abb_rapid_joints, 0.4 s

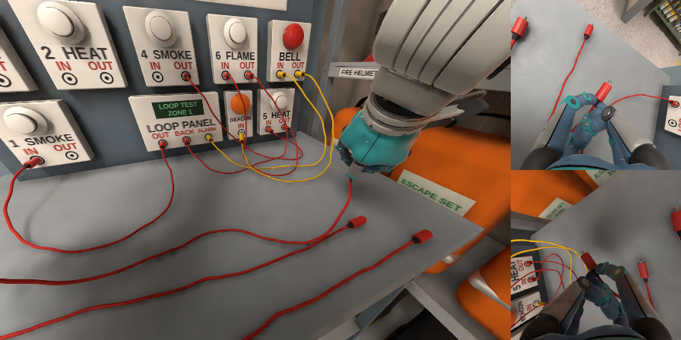R joints 113 35 -124 127 57 -67 -13, 426 -179 96, 55 -23 -81, -58 60 -56, 0, tips 0 24 80, 8 0 124, 0 -5 97, -8 0 124. L joints 127 22 -147 143 87 -48 30, 247 315 88, 3 60 -80, -5 80 60, 0, tips 0 -23 79, 8 0 123, 0 6 96, -8 0 123. Torso joints 470. Base. Head 0 32. Camera 166 0 245, 85 0 -53, 0 -100 0
T_ROB_R: MoveAbsJ [113.4,35.1,-124.4,127.0,56.6,-67.2,-13.4], vmax, fine, tool0;
T_ROB_R: g_MoveTo 0.0;
T_ROB_R: Set_thumb [0.0,23.9,79.6];
T_ROB_R: Set_index [8.2,0.0,123.8];
T_ROB_R: Set_middle [0.0,-5.1,97.1];
T_ROB_R: Set_ring [-8.2,0.0,123.8];
T_ROB_L: MoveAbsJ [126.8,22.0,-146.5,142.6,86.7,-48.4,29.9], vmax, fine, tool0;
T_ROB_L: g_MoveTo 0.0;
T_ROB_L: Set_thumb [0.0,-23.1,79.3];
T_ROB_L: Set_index [8.1,0.0,123.2];
T_ROB_L: Set_middle [0.0,5.8,95.9];
T_ROB_L: Set_ring [-8.4,0.0,123.2];
Set_torso [470.2];
Set_base [0.0,0.0,0.0];
Set_head [0.0,31.9];

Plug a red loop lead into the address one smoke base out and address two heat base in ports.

T_ROB_R: MoveAbsJ [113.7,31.0,-119.0,123.0,44.9,-60.1,-16.9], vmax, fine, tool0;
T_ROB_R: Set_thumb [0.0,22.8,83.7];
T_ROB_R: Set_index [-2.2,0.0,118.1];
T_ROB_R: Set_middle [0.0,-11.3,86.6];
T_ROB_R: Set_ring [1.6,0.0,118.2];
T_ROB_L: MoveAbsJ [124.3,32.5,-141.9,135.7,91.6,-58.6,16.0], vmax, fine, tool0;
T_ROB_L: Set_thumb [0.0,-22.7,83.6];
T_ROB_L: Set_index [-0.1,0.0,118.7];
T_ROB_L: Set_middle [0.0,11.6,85.8];
T_ROB_L: Set_ring [0.5,0.0,118.7];
